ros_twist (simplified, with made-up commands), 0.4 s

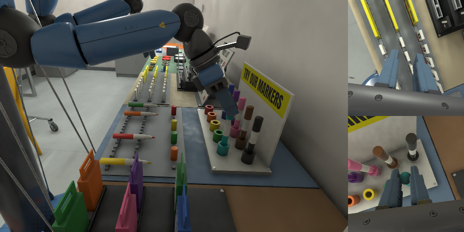R 604 -109 145, 56 -10 -82, -17 -98 0, 18. L 347 380 173, 22 38 -90, 87 -50 0, 27. Base. Camera 453 -544 346, 2 88 -47, 100 0 5

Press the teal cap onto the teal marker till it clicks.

right_twist: {linear: {x: -0.001, y: 0.000, z: -0.075}, angular: {x: 0.02, y: 0.07, z: 0.00}}
right_gripper: {position: 0.000}
left_twist: {linear: {x: 0.000, y: 0.000, z: 0.000}, angular: {x: 0.00, y: 0.00, z: 0.00}}
left_gripper: {position: 0.027}
cmd_vel: {linear: {x: 0.000, y: 0.000}, angular: {z: 0.000}}
